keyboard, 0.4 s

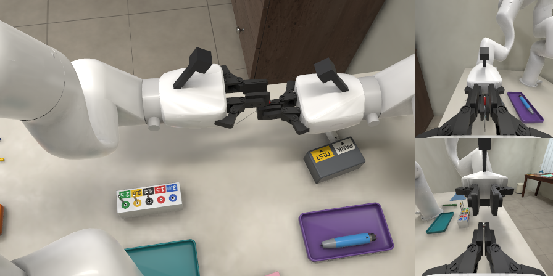R 115 620 341, -99 10 -8, -7 9 99, 3. L 78 571 345, 100 -4 7, 7 -9 -99, 18. Camera 768, 0 91 42, 100 0 0

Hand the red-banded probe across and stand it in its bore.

R> a56 f7 s41 i4 q4 l12 x3 L> a59 f21 s9 i1 e2 j13
